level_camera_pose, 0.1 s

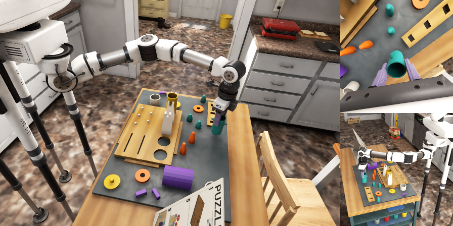R 242 557 615, 1 100 0, 61 -1 79, 45. Base. Camera 672, 4 66 75, 100 -7 0
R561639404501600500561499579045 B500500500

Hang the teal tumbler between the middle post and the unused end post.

R552632405501600500576499565035
